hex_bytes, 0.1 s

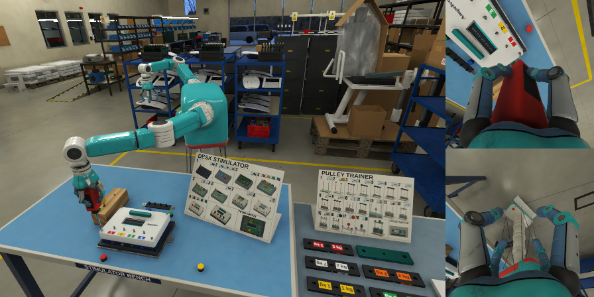R -536 478 1739, 1 100 0, 99 -1 15, 72, tips 0 -43 123, 43 0 123, 0 43 123, -43 0 123. L -502 576 730, -1 100 1, -4 1 -100, 35, tips 0 24 121, 24 0 122, 0 -24 122, -24 0 122. Base. Camera 800, -1 45 89, 100 2 0

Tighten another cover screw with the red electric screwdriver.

8008008008008008006DF8008008008008008008008008008008008008C38247A6800800800D73800800800800800800800800800800800800800800800
